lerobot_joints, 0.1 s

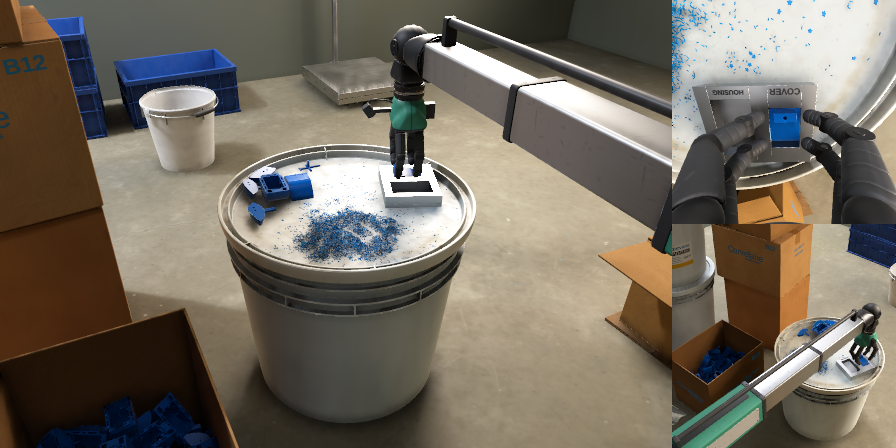R joints 3 246 234 -1 -90 18, 1010 -48 450, 0 -1 -100, 94 -35 1, 42, tips 19 -29 147, 18 29 147, -18 28 147, -18 -28 147. Torso joints 366. Camera 86 497 966, 78 -33 -53, -39 -92 -1
{"j1.pos": 2.7, "j2.pos": 245.5, "j3.pos": 233.8, "j4.pos": -0.7, "j5.pos": -89.7, "j6.pos": 17.7, "grip.pos": 33, "thumb_x.pos": 18.6, "thumb_y.pos": -28.8, "thumb_z.pos": 146.8, "index_x.pos": 18.4, "index_y.pos": 29.2, "index_z.pos": 146.9, "middle_x.pos": -18.4, "middle_y.pos": 28.3, "middle_z.pos": 146.7, "ring_x.pos": -18.4, "ring_y.pos": -28.3, "ring_z.pos": 146.8, "t1.pos": 366.3}

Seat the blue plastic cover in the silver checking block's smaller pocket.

{"j1.pos": 2.7, "j2.pos": 245.6, "j3.pos": 233.8, "j4.pos": -0.7, "j5.pos": -89.7, "j6.pos": 17.7, "grip.pos": 34, "thumb_x.pos": 18.6, "thumb_y.pos": -28.9, "thumb_z.pos": 146.8, "index_x.pos": 18.4, "index_y.pos": 29.0, "index_z.pos": 146.9, "middle_x.pos": -18.4, "middle_y.pos": 28.1, "middle_z.pos": 146.3, "ring_x.pos": -18.4, "ring_y.pos": -28.0, "ring_z.pos": 146.3, "t1.pos": 385.7}
